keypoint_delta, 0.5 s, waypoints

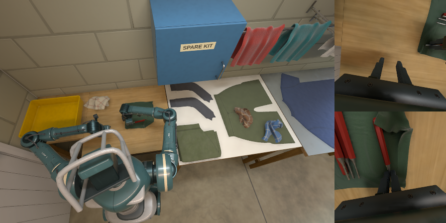R -256 1062 492, 0 100 0, 28 0 -96, 7. L -403 987 387, -3 97 26, 99 1 10, 34. Base. Camera 1080, 2 87 49, 100 -2 0

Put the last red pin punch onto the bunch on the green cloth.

R498487539503499492498499505 L500500500
